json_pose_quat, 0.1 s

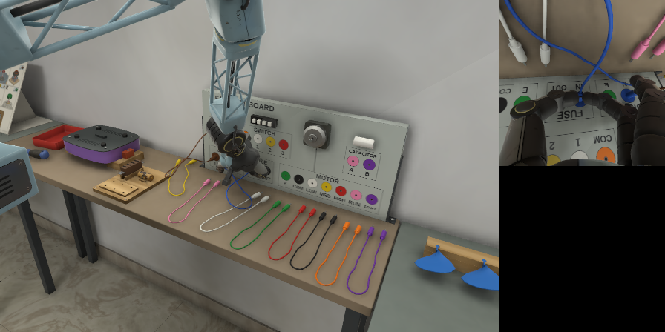R 799 -250 63, 68 1 -73, 13 98 13, 4, tips 0 -17 159, 30 93 176, 0 10 162, -30 95 177. Camera -172 -590 601, 84 29 -45, 34 -94 2
{"arm": {"position": [0.799, -0.250, 0.063], "rotation": [0.366, 0.084, 0.926, 0.037], "gripper": 0.004, "thumb": [0.000, -0.017, 0.159], "index": [0.030, 0.093, 0.176], "middle": [0.000, 0.010, 0.162], "ring": [-0.030, 0.095, 0.177]}}

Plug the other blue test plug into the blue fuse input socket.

{"arm": {"position": [0.802, -0.249, 0.062], "rotation": [0.362, 0.088, 0.927, 0.033], "gripper": 0.000, "thumb": [0.000, 0.005, 0.144], "index": [0.030, 0.094, 0.176], "middle": [0.000, -0.023, 0.135], "ring": [-0.030, 0.094, 0.177]}}
